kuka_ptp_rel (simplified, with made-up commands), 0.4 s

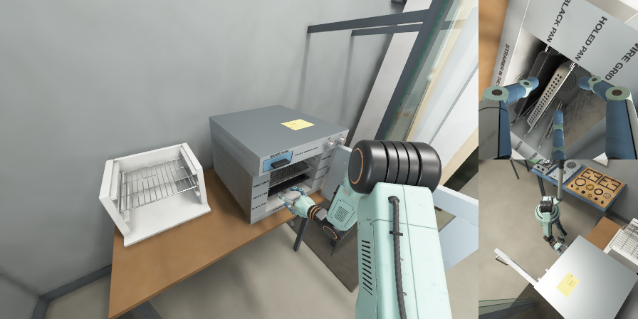R joints 36 35 122 -51 -66 15, 530 -199 190, 94 17 -31, 30 6 95, 71, tips 0 -43 146, 38 22 146, -38 22 146. Torso joints 241. Base. Head -17 33. Camera 59 183 769, 80 -25 -55, -30 -95 0

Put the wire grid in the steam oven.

PTP_REL {A1 -11.44, A2 -3.12, A3 11.72, A4 14.84, A5 -6.29, A6 -8.49}
GRIP(71.9)
